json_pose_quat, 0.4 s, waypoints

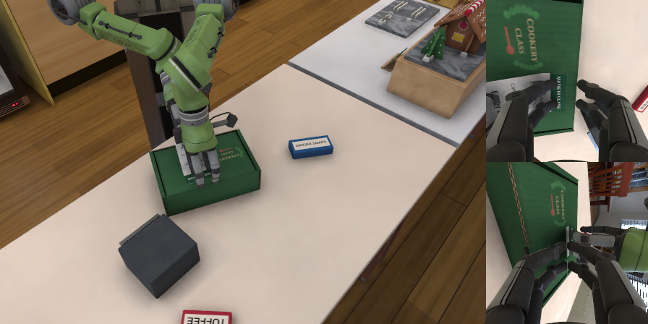R 479 1 932, 85 7 -52, 52 4 85, 0, tips 18 -7 146, 18 8 146, -18 8 146, -18 -7 147. L 575 12 913, 17 1 -99, 98 9 17, 29, tips 18 23 146, 18 -22 146, -18 -22 146, -18 23 147. Base. Camera 1140 -45 1570, -65 17 -74, 26 96 -1
{"right": {"position": [0.479, 0.001, 0.932], "rotation": [0.330, 0.590, 0.642, 0.361], "gripper": 0.000, "thumb": [0.018, -0.007, 0.146], "index": [0.018, 0.008, 0.146], "middle": [-0.018, 0.008, 0.146], "ring": [-0.018, -0.007, 0.147]}, "left": {"position": [0.575, 0.012, 0.913], "rotation": [0.059, 0.672, 0.736, 0.062], "gripper": 0.029, "thumb": [0.018, 0.023, 0.146], "index": [0.018, -0.022, 0.146], "middle": [-0.018, -0.022, 0.146], "ring": [-0.018, 0.023, 0.147]}, "base": [0.000, 0.000, 0.000]}

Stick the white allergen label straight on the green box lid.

{"right": {"position": [0.480, 0.001, 0.934], "rotation": [0.331, 0.589, 0.642, 0.362], "gripper": 0.010, "thumb": [0.018, -0.014, 0.146], "index": [0.018, 0.015, 0.146], "middle": [-0.018, 0.014, 0.146], "ring": [-0.018, -0.015, 0.147]}, "left": {"position": [0.575, 0.013, 0.908], "rotation": [0.060, 0.671, 0.736, 0.064], "gripper": 0.032, "index": [0.018, -0.025, 0.148], "middle": [-0.018, -0.025, 0.148]}}
